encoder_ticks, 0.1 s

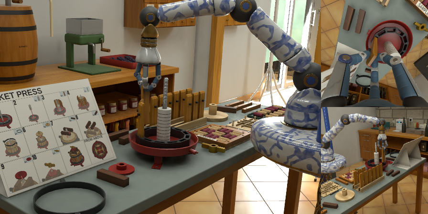R joints -24 42 18 64 -12 76 -135, 536 317 235, 0 1 -100, -100 7 0, 6, tips 0 -20 146, 6 4 145, -6 4 145. Torso joints 519. Base. Camera -416 1544 572, 57 -78 -25, -80 -59 4
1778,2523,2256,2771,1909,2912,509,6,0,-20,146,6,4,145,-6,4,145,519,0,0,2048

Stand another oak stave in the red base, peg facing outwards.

1776,2524,2256,2774,1907,2908,509,0,0,-10,141,-6,-4,137,6,-4,137,519,0,0,2048
